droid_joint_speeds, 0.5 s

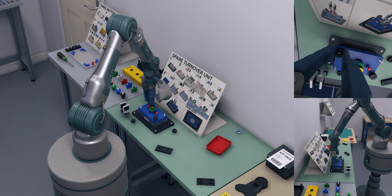R joints -13 40 107 0 33 -152, 548 116 927, 0 -1 -100, -26 -96 1, 22. Torso joints 260. Base. Camera -746 -1081 2218, 59 56 -58, 68 -74 -2

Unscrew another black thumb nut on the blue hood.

[0.00, -0.02, 0.03, 0.00, 0.00, 0.87, 0.59, 0.000, 0.000, 0.000, 0.000]
